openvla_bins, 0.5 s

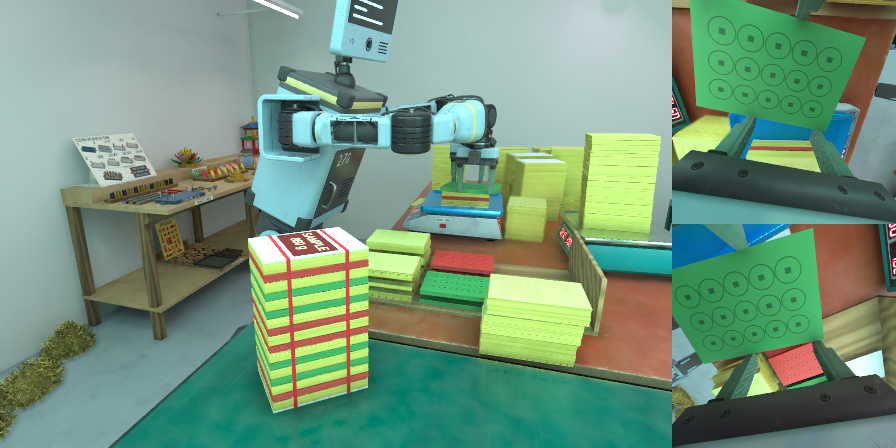R 413 -105 1256, 0 97 24, 86 12 -50, 76. L 431 -142 1387, 3 95 30, -86 -13 49, 76. Base. Camera 464, -2 -96 -27

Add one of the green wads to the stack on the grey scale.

128 128 128 128 128 128 176 128 128 128 128 128 128 176 112 149 169
